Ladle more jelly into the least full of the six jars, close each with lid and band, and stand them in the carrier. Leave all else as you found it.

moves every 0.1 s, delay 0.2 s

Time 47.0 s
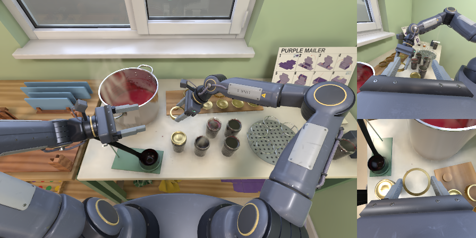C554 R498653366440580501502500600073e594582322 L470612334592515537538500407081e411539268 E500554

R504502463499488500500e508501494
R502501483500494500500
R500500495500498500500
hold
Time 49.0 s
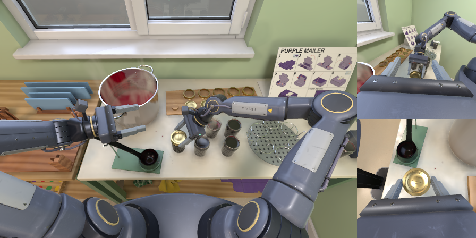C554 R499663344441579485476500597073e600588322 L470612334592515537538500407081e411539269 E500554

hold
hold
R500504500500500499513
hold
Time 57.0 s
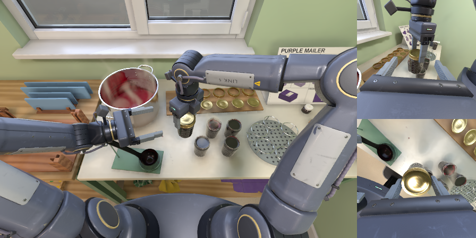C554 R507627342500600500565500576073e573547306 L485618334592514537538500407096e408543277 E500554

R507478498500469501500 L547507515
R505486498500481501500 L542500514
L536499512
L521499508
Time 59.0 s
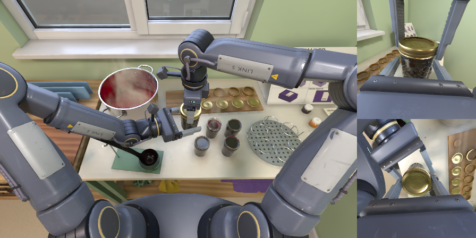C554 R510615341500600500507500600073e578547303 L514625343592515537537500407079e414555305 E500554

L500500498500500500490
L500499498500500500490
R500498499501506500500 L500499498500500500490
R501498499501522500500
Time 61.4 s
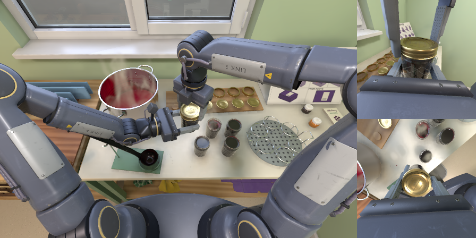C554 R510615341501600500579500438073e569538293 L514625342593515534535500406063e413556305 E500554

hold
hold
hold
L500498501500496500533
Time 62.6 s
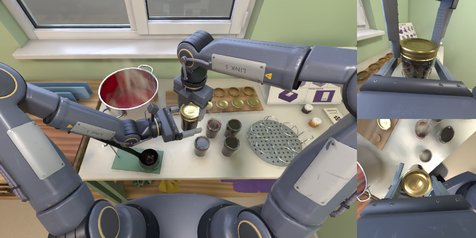C554 R510615341500600501576500435073e569538293 L514625342592515537537499407096e414555305 E500554

R553498517500473500500
R557503518500469500500
R558509518500468500500
R559513517500467500500
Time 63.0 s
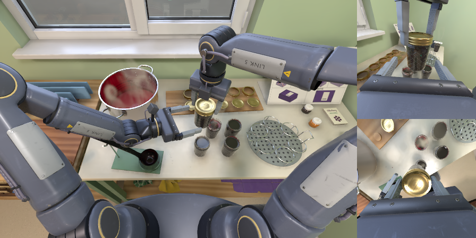C554 R522615346500600500589500454073e576538289 L514625343592515537538499407096e414555305 E500554

R558514516500467500500
R557514516500467499500
R557515516500467499500
R558516516500467500500
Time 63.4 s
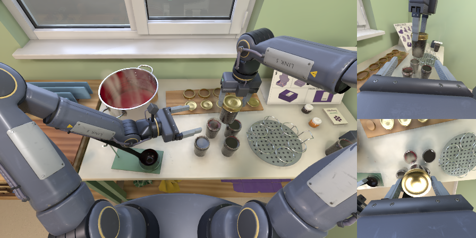C554 R551621355499600500600501506073e584541287 L514625343592515537538499407096e414555305 E500554

R557515516501467500500
R557515516501467500500
R558515516500466499500
R557513516500467499500
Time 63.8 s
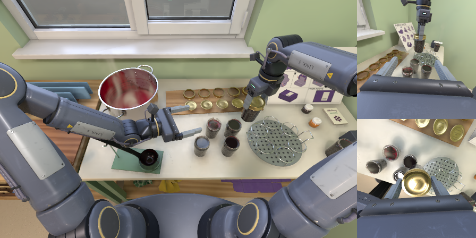C554 R575628363500600500585500552073e592547290 L514625342592515537538499407096e414555305 E500554

R558512516500466500500
R554510515500469500500
R547507513500473499500
R534503509500480499500
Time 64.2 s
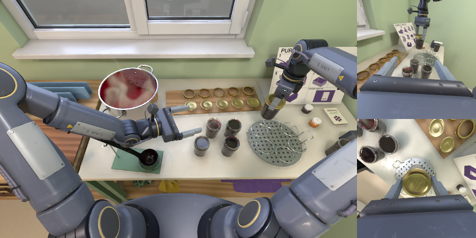C554 R601635371500600500550500587073e602557295 L514625342592515537538499407096e414555305 E500554

R517500504501489500500
R503498501
hold
hold
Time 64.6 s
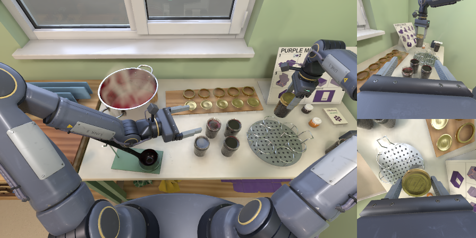C554 R616638375500600500523500597073e606565298 L514625342592515537538499407096e414555305 E500554

hold
hold
R498496499
R497496499
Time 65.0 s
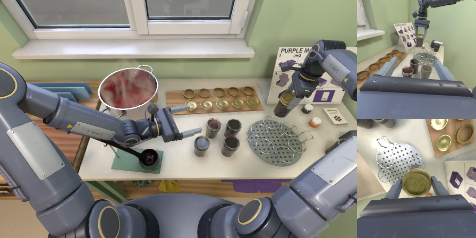C554 R616638376500600500522500597073e607565298 L514625342592515537538499407096e414555305 E500554

hold
hold
R499497499
hold
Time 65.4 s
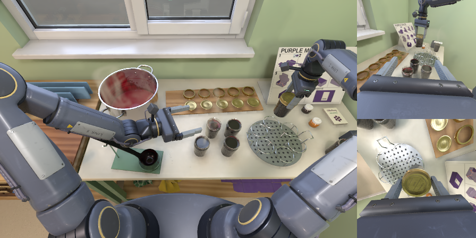C554 R615638376500600500522500597073e606565298 L514625342592515537538499407096e414555305 E500554

R499507498
R498520497
R498531497
R499536498
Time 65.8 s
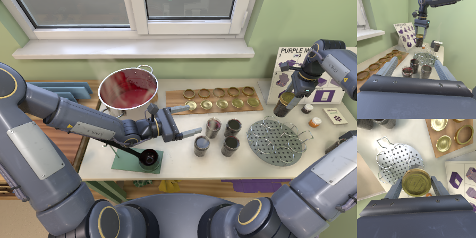C554 R615639376500600501522499597073e607565299 L514625342592515537538499407096e414555305 E500554

R499536498
R499532498
R499526499
R499520499
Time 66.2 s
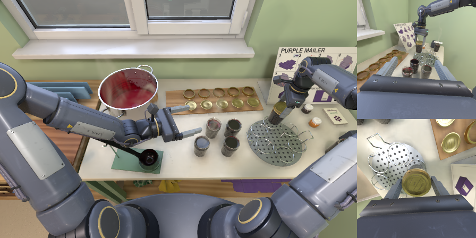C554 R615654375500600500522500597073e609570300 L514625342592515537538499407096e414555305 E500554

R500513499
R499508498
R499503499
hold
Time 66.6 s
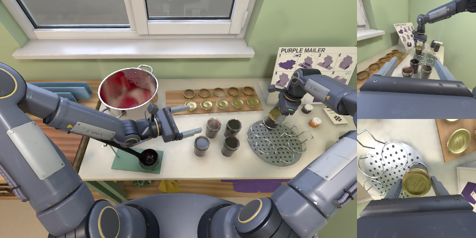C554 R615665375500600500522500597073e611575302 L514625342592515537538499407096e414555305 E500554

R499499499
hold
R499500499500499500510
R499500499500499500508
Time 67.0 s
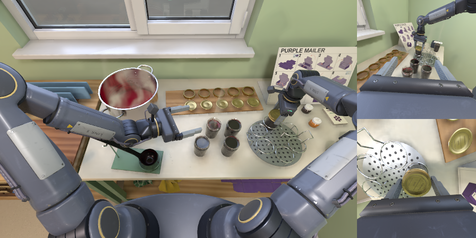C554 R615666375500600500522500597073e611576303 L514625342592515537538499407096e414555305 E500554

hold
hold
hold
R499489499 L489499497
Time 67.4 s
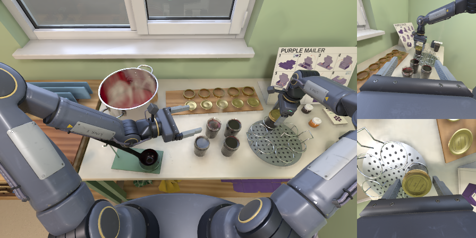C554 R615666375500600500521500598081e611576303 L514625343592515537538499407096e414555305 E500554

R499476499 L475499495
R486473503501503502500 L464499493501500500500
R468478508501505505500 L458500491
R451486513502507508500 L461500492
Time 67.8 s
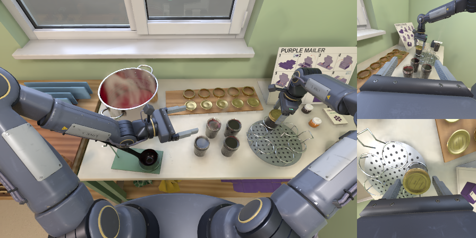C554 R615662375500600500521500598081e610574302 L509625342592515537538499407096e411554302 E500554

R441491516503509510500 L468500494
R436495517504510511500 L480500496
R436498518505510511500 L492500497
R437500518505509511500
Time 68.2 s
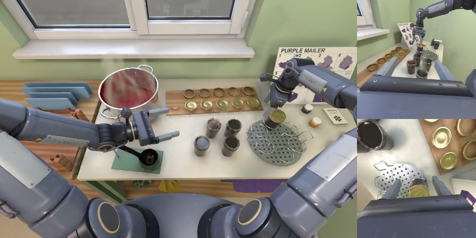C554 R597655380489599504531500595081e607571304 L494625339592515537538500407096e405551291 E500554

R435502518505509512500
R437504518506509511500
R437506518507510510500
R437509518507510510500e483505519
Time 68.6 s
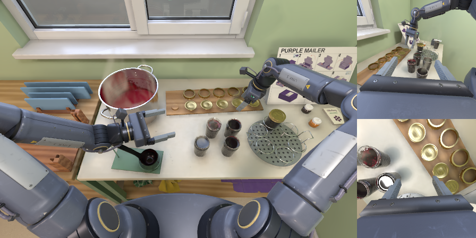C554 R569656388474596512545500590081e604573309 L492625338592515537538500407096e405550290 E500554

R438511518507510510500e480507521
R439515518507509510500e478510522
R442519517508509509500
R449521516508509508500 L500499499
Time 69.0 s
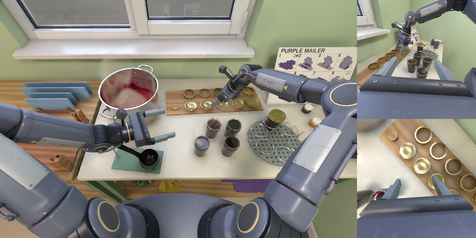C554 R542659396463589526557500582081e597575317 L492625338592515537538500407096e405550290 E500554

R458521513507508507500
R474515508504505505500
hold
R500500500501500500500
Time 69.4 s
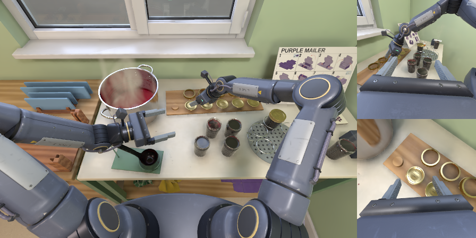C554 R520668402457581539567500574081e586579326 L492625338592515537538500407096e405550290 E500554

hold
hold
R497508503
R492519509
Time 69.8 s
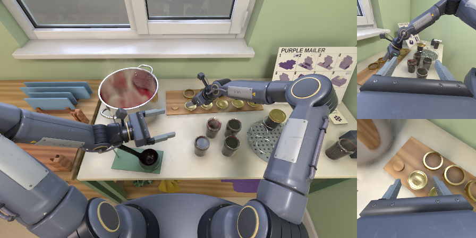C554 R517670403456580541568500573081e584580327 L492625338592515537538500407096e405550290 E500554

R492523509
R496521504
R500515500
R501511499
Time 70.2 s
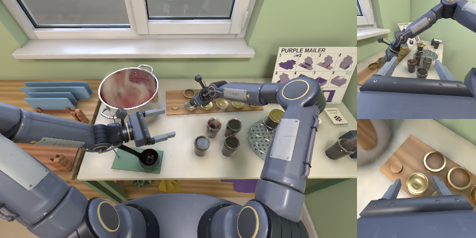C554 R515676406456580541568500573081e581586331 L492625338592515537538500407096e405550290 E500554

R501505499
R500502499
hold
hold
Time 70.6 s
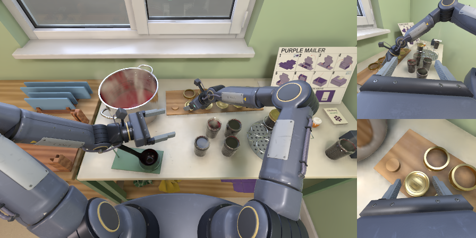C554 R515682406456580541568500573081e581590332 L492625338592515537538500407096e405550290 E500554

hold
hold
R501499499
R502499499
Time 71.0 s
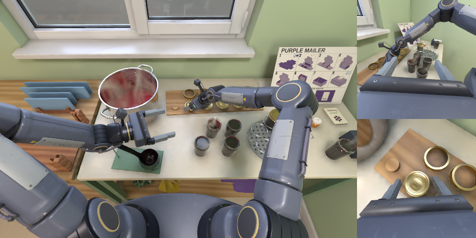C554 R515682406456580541568500573081e581590332 L492625338592515537538500407096e405550290 E500554

hold
hold
hold
R500499499500500500482
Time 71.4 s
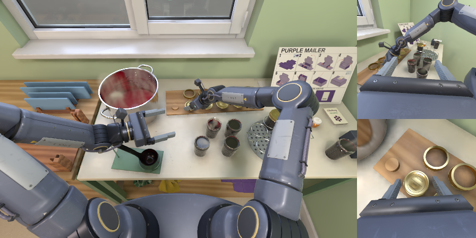C554 R515682407456580541568500573081e581590332 L492625338592515537538500407096e405550290 E500554

hold
hold
hold
hold
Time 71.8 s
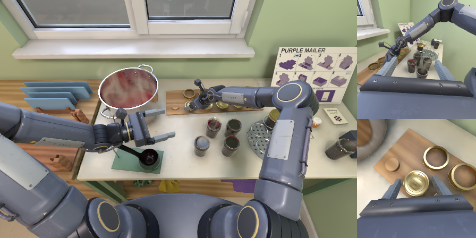C554 R515682406456580541568500573081e581590332 L492625338592515537538500407096e405550290 E500554

hold
R500497499
R500491499
R501484497501499500500
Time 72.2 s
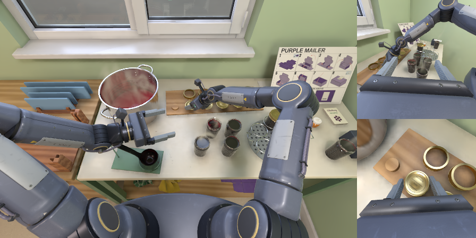C554 R515682406456580541568500573066e581590332 L492625338592515537538500407096e405550290 E500554

R503480491501494500500e511492493
R506477483500489500500
R510473472499482500500
R515469463499477500500
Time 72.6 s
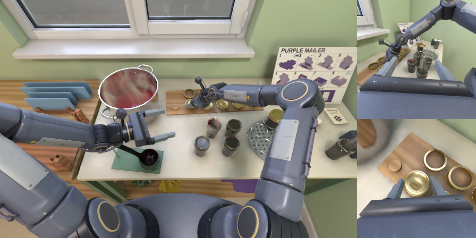C554 R516677406456580541567499574066e583586330 L492625338592515537538500407096e405550290 E500554

R518468457500474501500
R519468453500472501500
R520470450500471500500e530499473
R520474449499472500500e524497475
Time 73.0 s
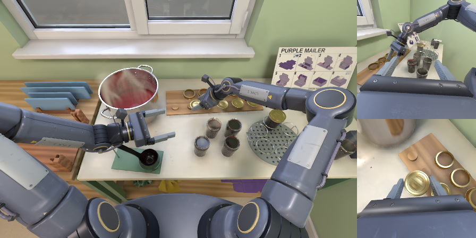C554 R522664391445580524540499592066e599586321 L492625338592515537538500407096e405550290 E500554

R521479449499473500500e521498477
R521486452499475500500e518500479
R518495458499478501500e514503484
R514501468499484501500
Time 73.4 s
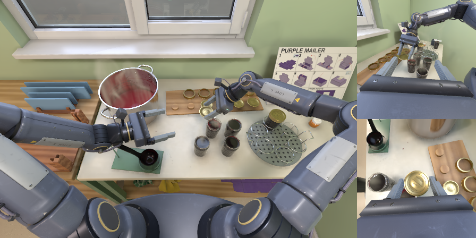C554 R530654373440580503505499600066e611585309 L492625338592515537538500407096e405550290 E500554

R507502483499492500500
hold
hold
hold
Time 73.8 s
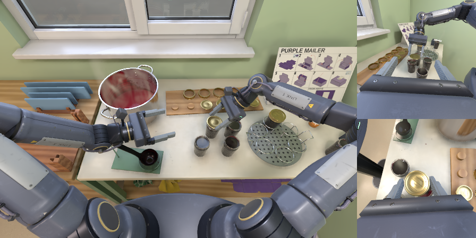C554 R537652357441579486476500597066e616585304 L492625338592515537538500407096e405550290 E500554

hold
R491501487
R483502476
R479504470501499500500
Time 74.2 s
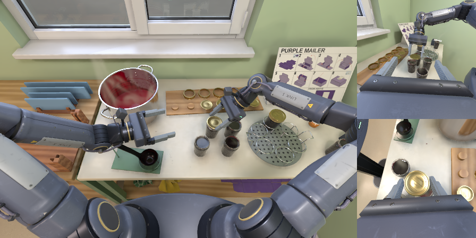C554 R537652357441580485476500597066e616585304 L492625338592515537538500407096e405550290 E500554

R477506469
R479508472500500500500
R483509476
R489512485
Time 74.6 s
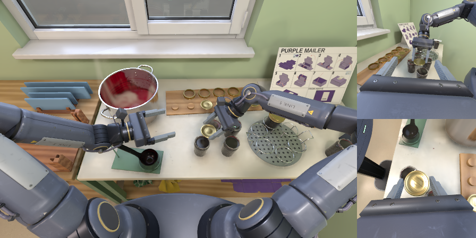C554 R529654345441580486475499597066e616583302 L492625338592515537538500407096e405550290 E500554

R496514494
R499511498
R500506499
R500503499
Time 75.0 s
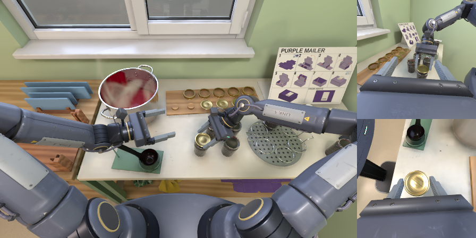C554 R524659339442580485476500597066e616584303 L492625338592515537538500407096e405550290 E500554

hold
hold
hold
R500499499500500500520
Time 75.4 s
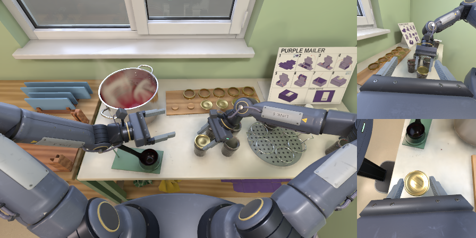C554 R524662339441580485476500597066e616585303 L492625338592515537538500407096e405550290 E500554

hold
hold
hold
hold
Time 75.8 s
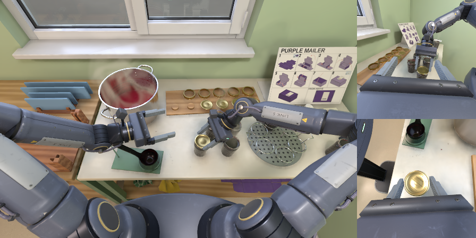C554 R524662339441580485476500597066e616585303 L492625338592515537538500407096e405550290 E500554

hold
hold
hold
R500496499
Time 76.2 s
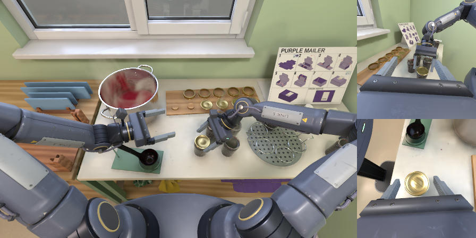C554 R524662339441580485476500597086e616585303 L492625338592515537538500407096e405550290 E500554

R500490499
R500485504500502500500
R499482511500505500500
R497484524500509500500
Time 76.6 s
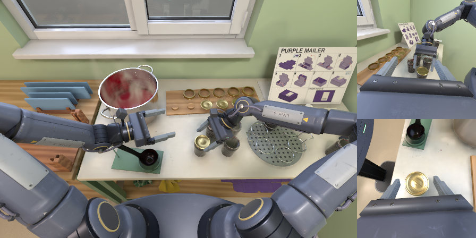C554 R524660339441580485476500597086e616584303 L492625338592515537538500407096e405550290 E500554

R496491540500514500500e489495512
R495499552500517500500e485499519
R495506557500519500500
R495511558501519500500
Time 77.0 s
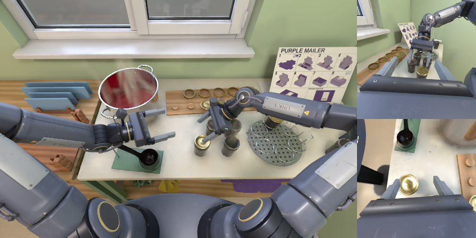C554 R523654349440580493489500599086e613581305 L492625338592515537538500407096e405550290 E500554

R496513559501520500500
R496515558501520500500
R496516557501519500500
R496517557501520500500
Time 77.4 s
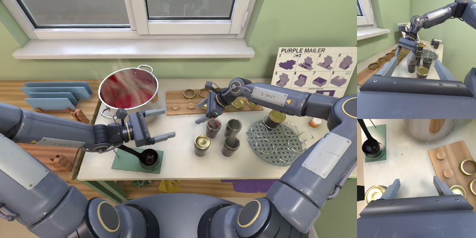C554 R521658375440580510517500599086e605584315 L492625338592515537538500407096e405550290 E500554

R497517557501520500500e469511526
R497517557501520500500
R497515556500519499500
R498512552500518499500
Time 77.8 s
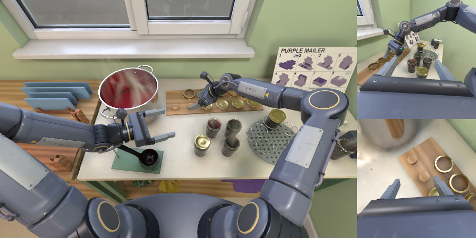C554 R519664396444579524541500591086e594589325 L492625338592515537538500407096e405550290 E500554

R498508544501515500500
R499504528501510500500
R500502512
R501500503501502499500
